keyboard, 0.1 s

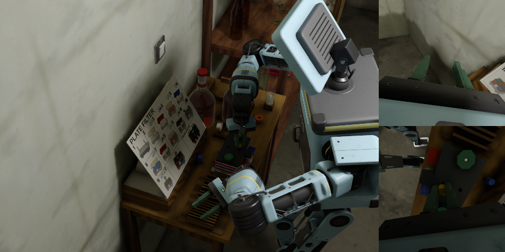R 208 1400 1300, 3 99 -13, -98 1 -19, 16. L 36 1354 936, -82 38 -43, -47 0 88, 50. Base. Camera 1544, 0 71 71, 100 0 0

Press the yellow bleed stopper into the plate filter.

R> f3 x16
